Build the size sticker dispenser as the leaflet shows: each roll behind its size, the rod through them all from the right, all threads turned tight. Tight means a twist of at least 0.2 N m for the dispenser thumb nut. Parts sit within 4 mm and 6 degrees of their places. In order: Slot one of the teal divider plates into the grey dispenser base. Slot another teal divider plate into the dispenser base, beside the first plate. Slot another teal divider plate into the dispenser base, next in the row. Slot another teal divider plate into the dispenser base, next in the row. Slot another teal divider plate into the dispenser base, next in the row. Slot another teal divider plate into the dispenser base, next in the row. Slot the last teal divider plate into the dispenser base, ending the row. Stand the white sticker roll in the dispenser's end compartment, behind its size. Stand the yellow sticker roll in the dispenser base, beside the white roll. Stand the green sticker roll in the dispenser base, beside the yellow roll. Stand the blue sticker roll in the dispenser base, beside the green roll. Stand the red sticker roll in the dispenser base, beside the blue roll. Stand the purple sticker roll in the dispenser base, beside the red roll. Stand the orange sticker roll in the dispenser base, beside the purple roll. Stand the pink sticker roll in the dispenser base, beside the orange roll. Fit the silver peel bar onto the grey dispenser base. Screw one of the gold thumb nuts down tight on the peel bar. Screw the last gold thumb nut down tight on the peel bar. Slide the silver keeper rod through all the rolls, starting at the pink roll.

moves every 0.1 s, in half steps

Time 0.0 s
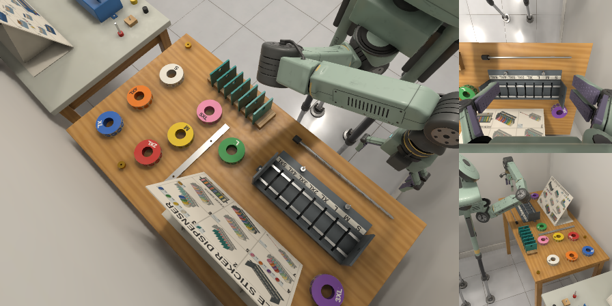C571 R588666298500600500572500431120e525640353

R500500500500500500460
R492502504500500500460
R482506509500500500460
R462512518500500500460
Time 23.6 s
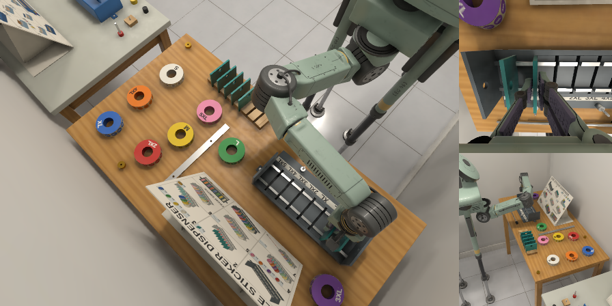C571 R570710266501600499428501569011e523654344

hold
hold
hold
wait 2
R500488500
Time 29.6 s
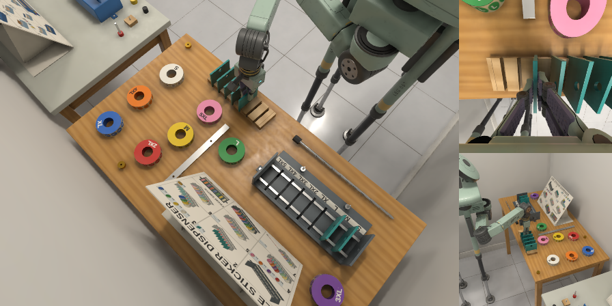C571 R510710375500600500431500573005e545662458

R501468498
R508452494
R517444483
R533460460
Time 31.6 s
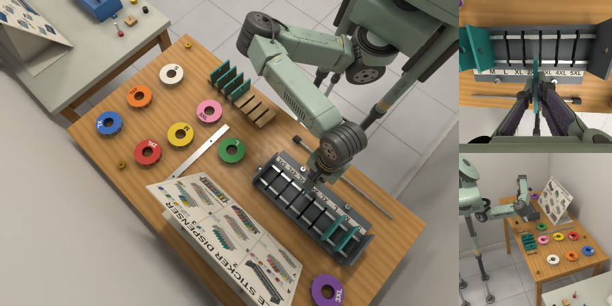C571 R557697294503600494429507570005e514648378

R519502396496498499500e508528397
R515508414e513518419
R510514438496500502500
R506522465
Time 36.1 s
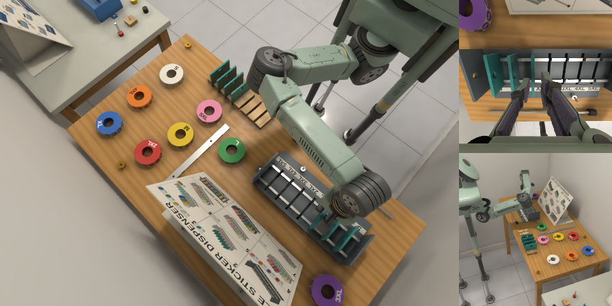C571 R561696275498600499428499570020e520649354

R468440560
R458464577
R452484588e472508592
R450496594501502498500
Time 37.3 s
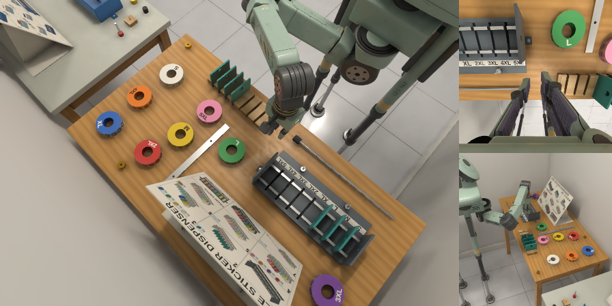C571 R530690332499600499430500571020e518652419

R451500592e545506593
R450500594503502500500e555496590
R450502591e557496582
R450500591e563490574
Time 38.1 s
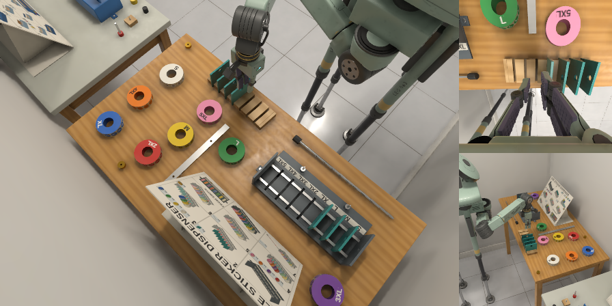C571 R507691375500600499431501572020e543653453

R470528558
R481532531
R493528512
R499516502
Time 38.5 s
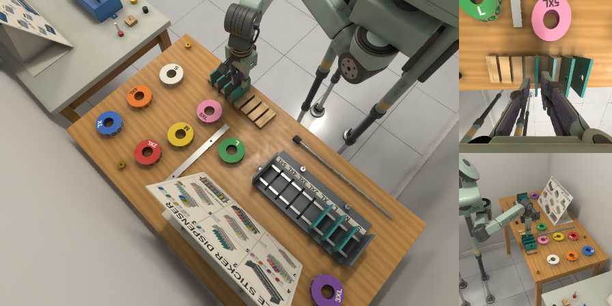C571 R503698381500600499431500572020e547657458

R500506500
hold
hold
R502510501501502498500
R503524503
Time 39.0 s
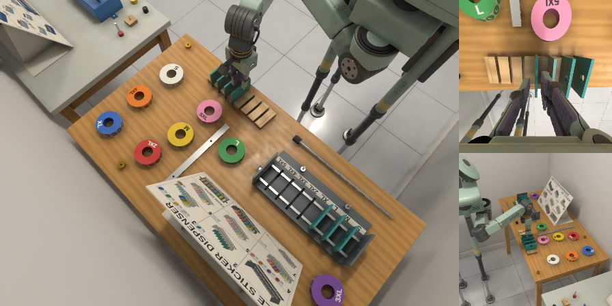C571 R503699381500600500431500573020e547658458

R503540503
R502550501
R500544500
R500530500
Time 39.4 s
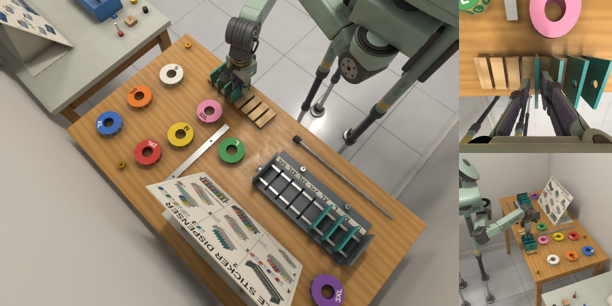C571 R504707382501600500431500573020e547662460

R502512501
hold
R500500500
R498500499500500500480
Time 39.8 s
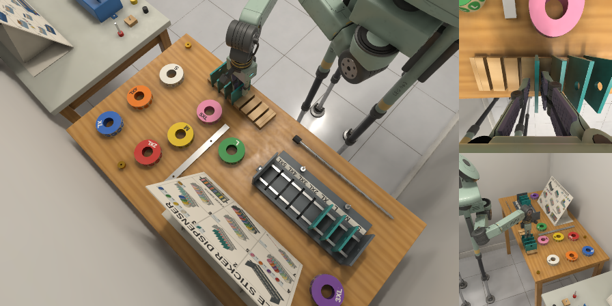C571 R504710382500600500431500573020e547663460

hold
R500500500
hold
hold
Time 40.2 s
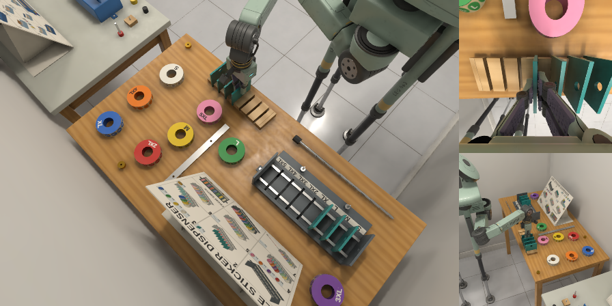C571 R504710382500600500431500573006e547663460

hold
hold
hold
hold
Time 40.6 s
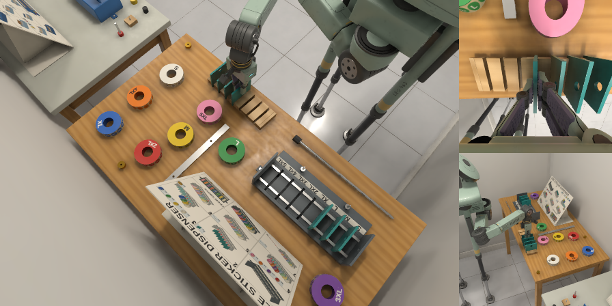C571 R504710382500600500431500573005e547663460

hold
R500486500
R501470498
R507452495
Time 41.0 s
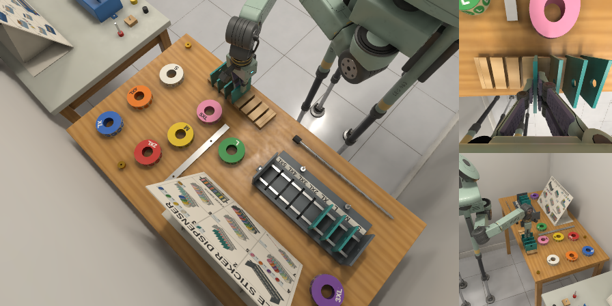C571 R504705382500600500431500573005e547662459

R517444489
R540460474
R563478459498498499500
R578492448
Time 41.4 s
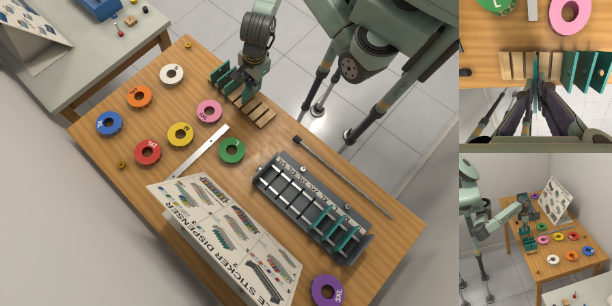C571 R514698375500600500431500572005e547656458

R583498445497498497500
R589498441
R587498440497500497500
R587500434497500497500
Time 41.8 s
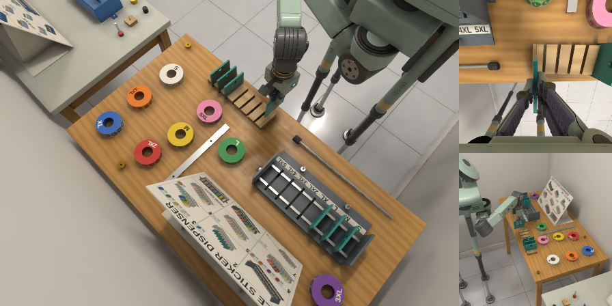C571 R534697362500600499430501572005e545649453

R579500431497498497500e453482450
R574500421497498497500e430496431
R564500415495498496500e420504412
R554498407e415506392
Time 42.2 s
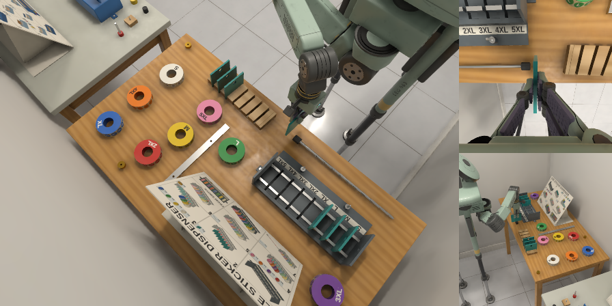C571 R547697347501600497429503571005e531646438

R544498401497500497500e421506379
R532500396496500499500e432514372
R519500396496498499500e453506379
R509498393496498499500e463510383
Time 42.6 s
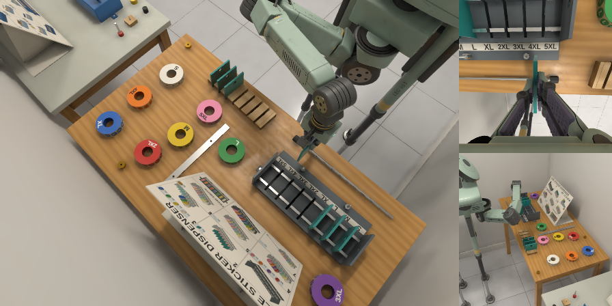C571 R555697325503600495429505570005e517647410

R499498392e469518388
R495500391496500499500e482512394
R492500394496498499500
R491498396
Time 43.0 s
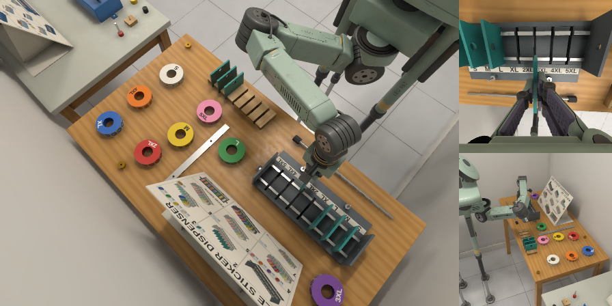C571 R555697301504600494428507569005e513649386

R490500397494500500500
R491508414
R494514442
R496522468
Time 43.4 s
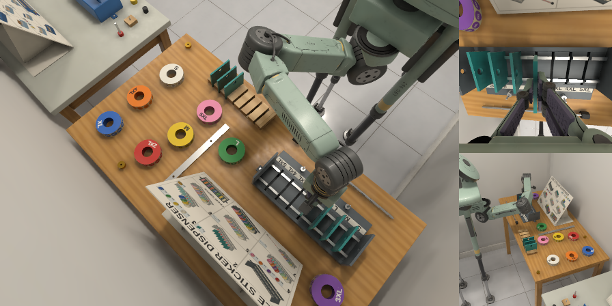C571 R554699282504600492428509569005e515649370

R496528489
R497518497
hold
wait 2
R499502502
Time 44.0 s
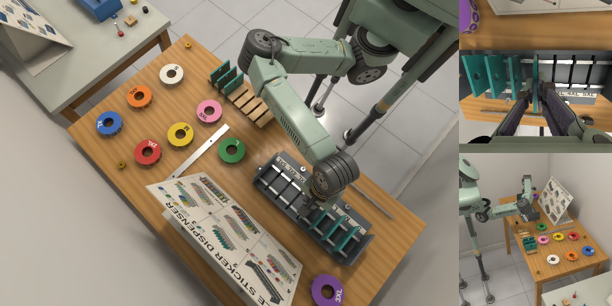C571 R553702282504600492428509569005e515650369

R499504502498500499500
R499506502
R499508502498500499500
R499510502
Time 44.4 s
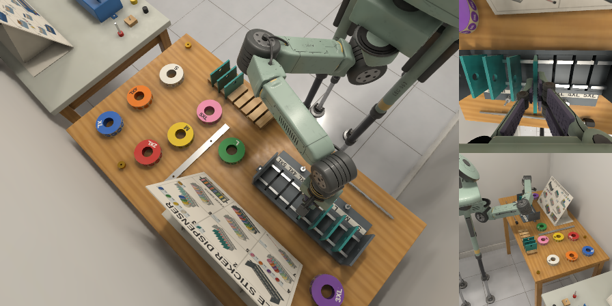C571 R553703282505599491428510569005e514652370

R499510502
R500510500
R500510500
R500510500502500501500
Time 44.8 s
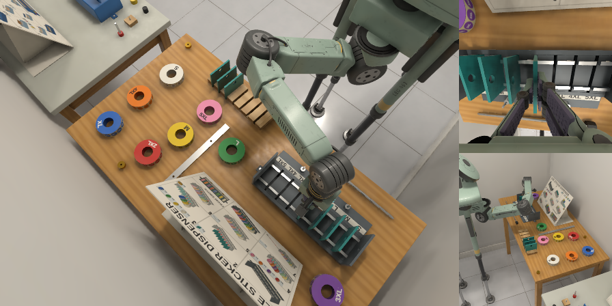C571 R553706282505599491428510569005e514653370

R502508501
R503506500503500503500
R503504500505500504500
R504504498506500505500
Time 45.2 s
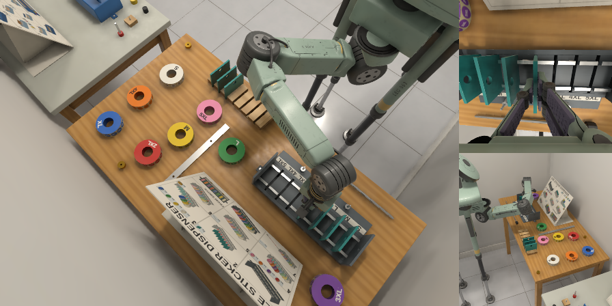C571 R553707282503600493428507569005e514652369

R503506497507500504500
R503508497510498501500
R503508497
R501510498504500501500
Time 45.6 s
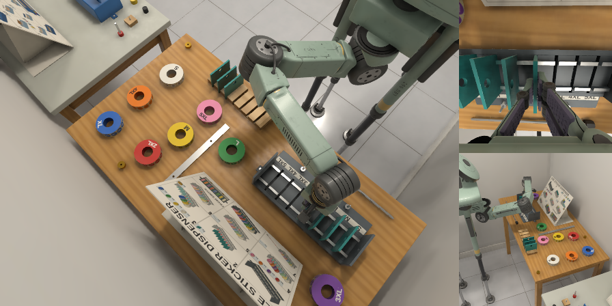C571 R554709281501600498428502569005e515651365

R501508498
R501506498
hold
R500502500
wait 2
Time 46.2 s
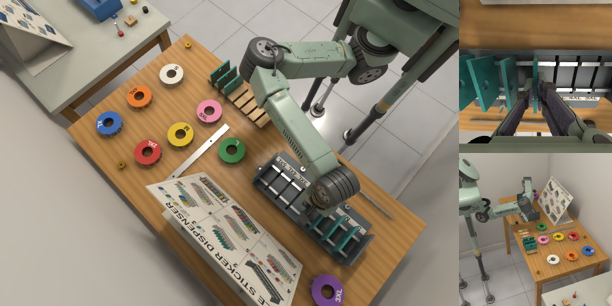C571 R554710281501600499428501569005e516652364

R500502500500500500514
hold
hold
hold
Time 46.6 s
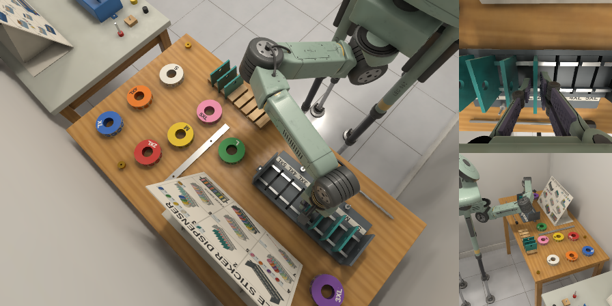C571 R554710281501600499428501569020e516652364

hold
hold
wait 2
R500486500
R500470500
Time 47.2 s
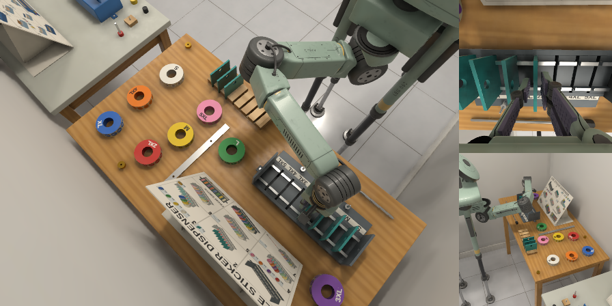C571 R554708281501600499428501569020e516651364

R499446504
R494426513
R482426534e500478537
R468438557
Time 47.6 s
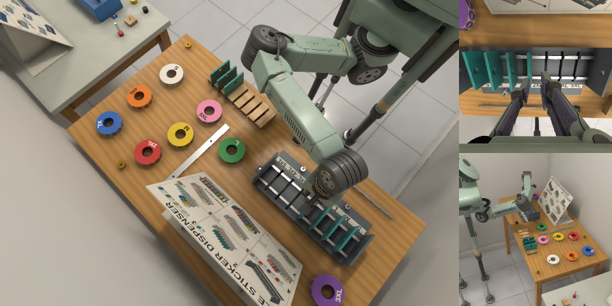C571 R552695284501600499428501569020e517646368

R460462576
R454482589500502500500
R451494595
R449500595
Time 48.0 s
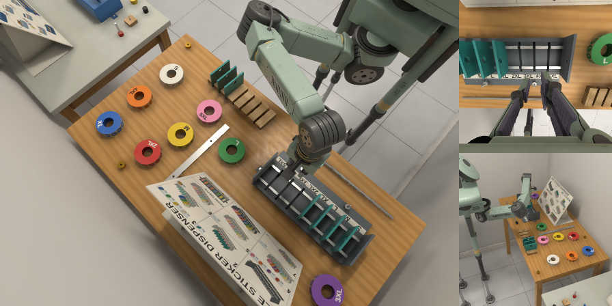C571 R541689305500600498429502570020e514646388

R450502594503502500500
R451502595
R451502595
R450502594
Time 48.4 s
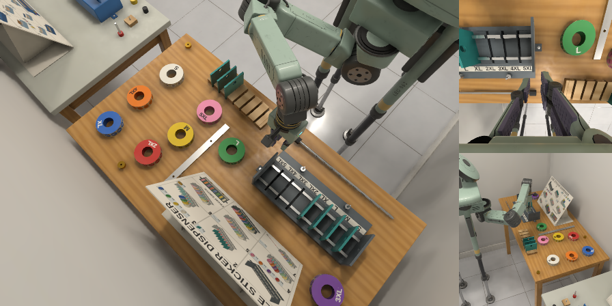C571 R530690326500600498429501571020e516651411

R450502594e534506596
R451502592503502500500e542498593
R451500595e549498591
R450500594e554496585
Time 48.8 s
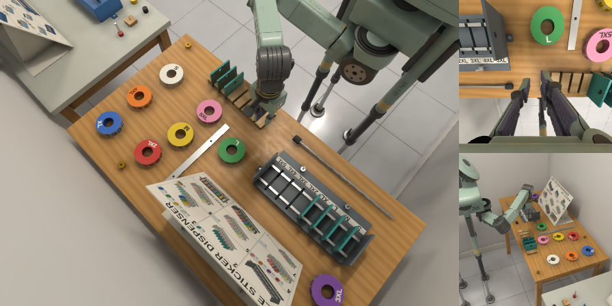C571 R519690347501600499430501571020e524653432

R450500594e555502578
R451500592502502501500e560494569
R450502594e558500565
R451502592e549510554
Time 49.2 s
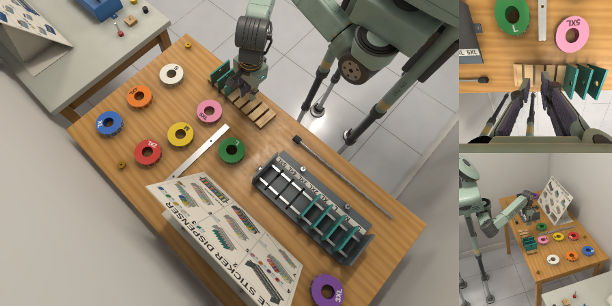C571 R508690367500600499430501572020e537653448

R451504592e555496546
R453510591502502501500e552496541
R463518576e535512532
R471528556e522520524
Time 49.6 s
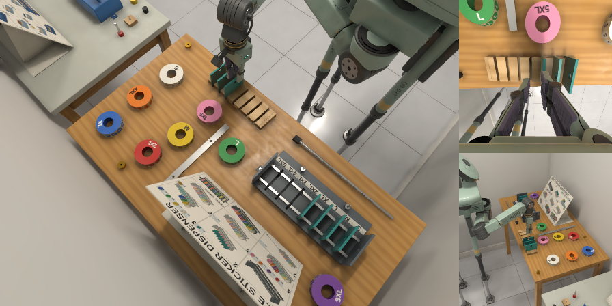C571 R499693385500600499431501572020e547654457

R481532531e518504513
R494528510e517484504
R500516500e510484501
hold
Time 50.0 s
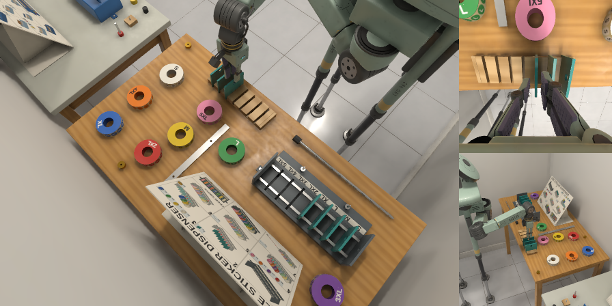C571 R497698388500600500431500572020e551653459

R500500500
hold
R500502500
R502510501
R505522504
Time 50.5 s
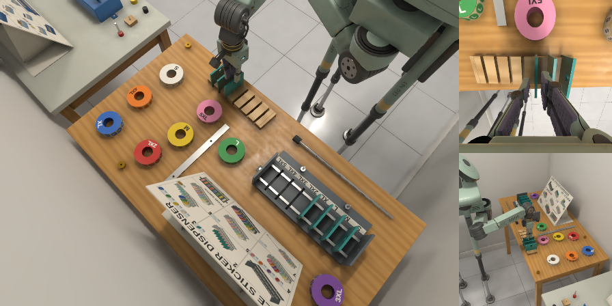C571 R497699388500600500431500572020e551654459

R503540503
R502550501
R502544501
R500530500500502500500
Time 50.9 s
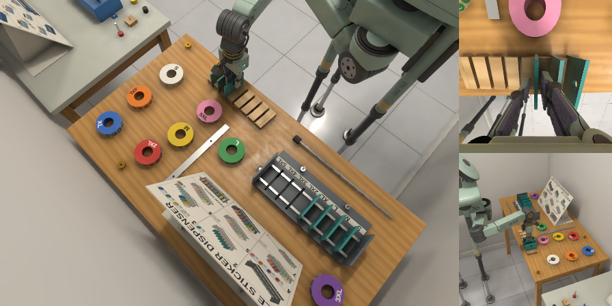C571 R498709388500600500431500572020e551658461

R500514500
R500504500
hold
R500500500500500500480
hold
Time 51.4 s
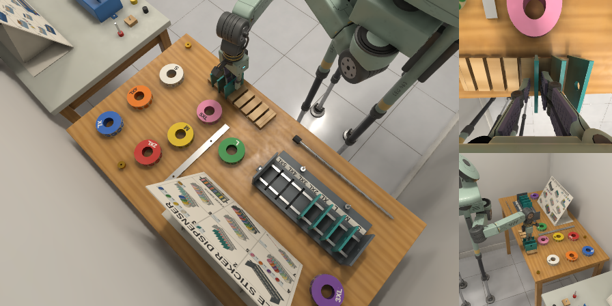C571 R498710388500600500432500573017e551659461

hold
hold
hold
hold
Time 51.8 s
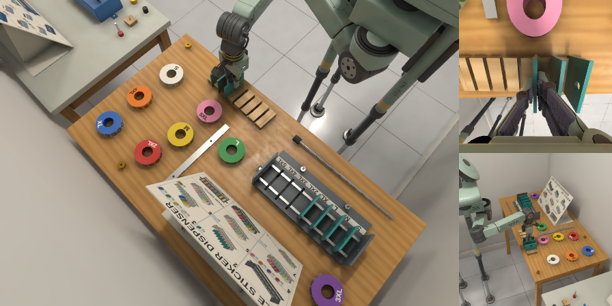C571 R498710388500600500432500573006e551659461

hold
hold
hold
hold
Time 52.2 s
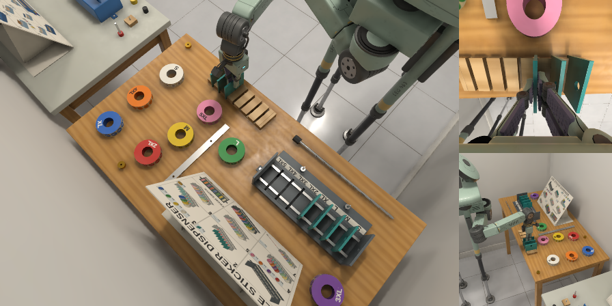C571 R498710388500600500432500573005e551659461

R500486500
R501470498
R507452495
R516444490
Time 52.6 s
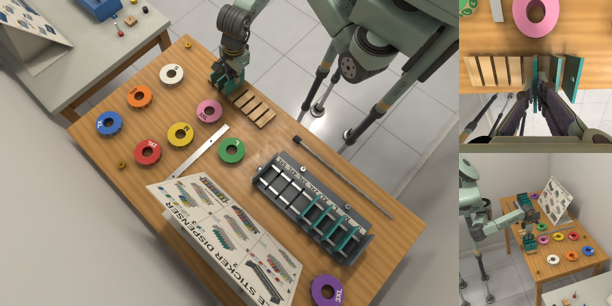C571 R499702388500600500432500573005e551656460

R539458475498498499500
R560480459
R575492448
R583496445498500499500
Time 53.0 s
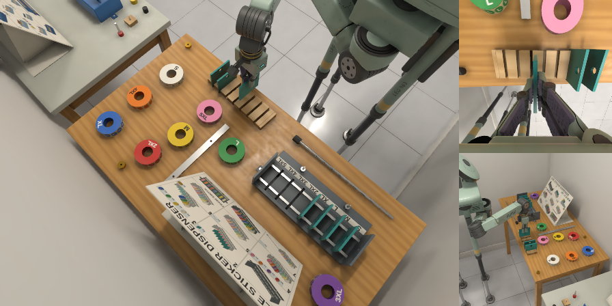C571 R513698378500600500431500572005e553651459

R589498441497498497500
R584500440
R582500436497498497500e471492478
R579500431495498496500e452504467
